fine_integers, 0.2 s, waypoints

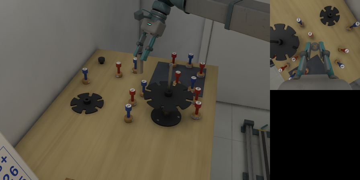R 739 -269 174, 27 47 -84, 86 -50 0, 23. Base. Camera 526 607 664, 21 -79 -58, -96 -27 1
73914,-26930,17443,-24012,-13777,-7049,2281,0,0,0

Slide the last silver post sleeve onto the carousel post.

70638,-24004,23443,-24000,-13825,-7120,1356,-1,0,0
